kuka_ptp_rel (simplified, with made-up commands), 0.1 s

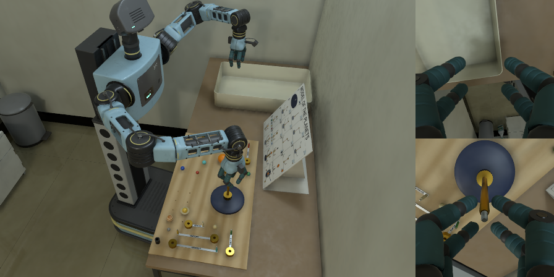R joints 96 42 -98 79 95 -87 -17, 555 -242 161, 0 0 -100, 59 80 0, 15, tips 19 -16 131, 19 15 131, -19 15 131, -19 -16 131. L joints 144 82 -126 115 104 -103 122, 387 371 272, 0 0 -100, 0 -100 0, 43, tips 19 30 131, 19 -29 131, -19 -29 131, -19 29 131. Torso joints 669. Base. Camera 738 -1008 1175, -24 66 -71, 94 34 0

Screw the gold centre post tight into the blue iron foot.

R: PTP_REL {A1 -0.26, A2 -0.89, A3 0.18, A4 -0.89, A5 0.22, A6 -0.30, A7 -11.95}
R: GRIP(14.5)
L: GRIP(42.9)
